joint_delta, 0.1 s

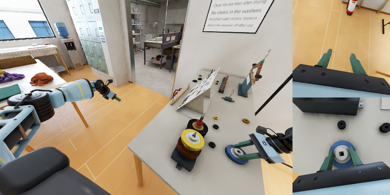R joints 97 45 -81 62 -64 76 -89, 590 -295 820, -6 57 -82, 99 12 0, 45. L joints 103 56 -90 54 -74 44 -27, 680 511 841, 54 -17 -82, -31 -95 0, 56. Torso joints 403. Base. Camera 195 35 1323, 73 32 -60, 40 -92 0

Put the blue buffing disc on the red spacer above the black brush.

R500500500500500500500479
